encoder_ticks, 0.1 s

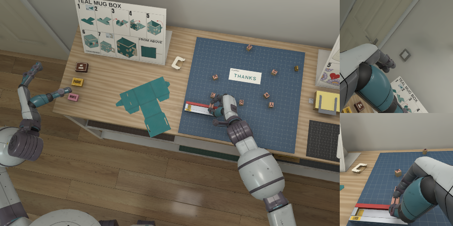R joints -18 89 50 113 78 -37 62, 714 -462 72, 22 53 -82, 93 -38 1, 6, tips 21 40 153, 24 76 155, 9 56 79. L joints 111 39 -36 133 29 -104 129, 712 115 459, 75 -59 -30, -63 -78 -5, 119, tips 21 13 152, 30 -130 154, 6 -130 154. Torso joints 272. Base. Camera 303 -375 1483, 26 7 -96, 0 -100 -8
1840,3064,2619,3339,2932,1627,2757,6,21,40,153,24,76,155,9,56,79,3316,2486,1634,3566,2375,869,3515,119,21,13,152,30,-130,154,6,-130,154,272,0,0,2048

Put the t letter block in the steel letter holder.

1838,3057,2613,3328,3011,1641,2655,0,23,54,149,26,63,151,8,55,79,3316,2487,1634,3566,2375,869,3515,119,21,13,152,30,-130,154,6,-130,154,272,0,0,2048
